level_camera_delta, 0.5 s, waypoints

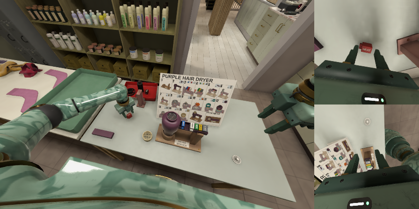R 360 308 164, -1 100 -1, -23 -1 -97, 48. L -194 601 389, 1 100 0, 74 -1 68, 47. Base. Head 12 52. Camera 643, 0 79 61, 100 0 0

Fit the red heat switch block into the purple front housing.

R501501499501500499500 L500508500501500501460 E499500
